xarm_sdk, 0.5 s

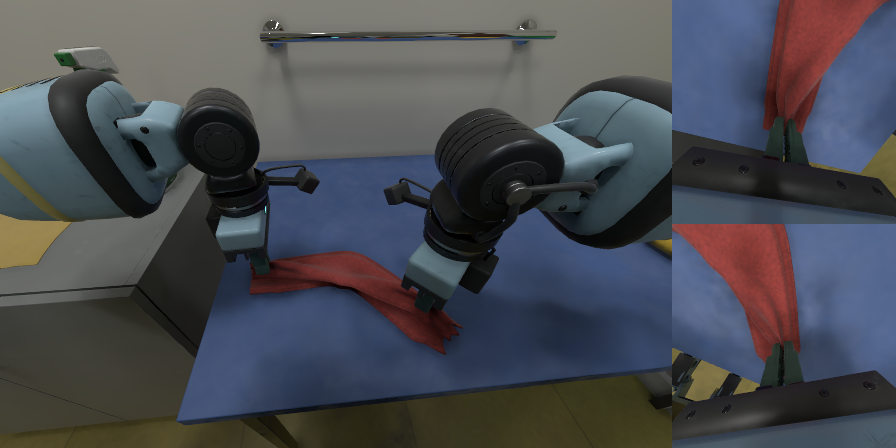R 423 -147 35, 0 -1 -100, 70 -72 1, 4. L 505 88 36, -1 0 -100, -100 -8 1, 4. Base. Head -5 42. Camera 256 -7 338, 74 -6 -67, -9 -100 0
right.set_servo_cartesian([423.1, -147.4, 34.6, 179.7, 0.1, 44.2])
right.set_gripper_position(30)
left.set_servo_cartesian([505.4, 88.3, 35.8, 179.7, 0.3, -85.7])
left.set_gripper_position(34)
base.move(0.0, 0.0, 0.0)
head.move(-4.9, 42.1)

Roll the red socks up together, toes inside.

right.set_servo_cartesian([420.5, -145.4, 22.3, 179.7, 0.2, 44.6])
right.set_gripper_position(47)
left.set_servo_cartesian([501.9, 90.1, 23.1, 179.7, 0.3, -85.2])
left.set_gripper_position(49)
base.move(0.1, 0.2, 0.0)
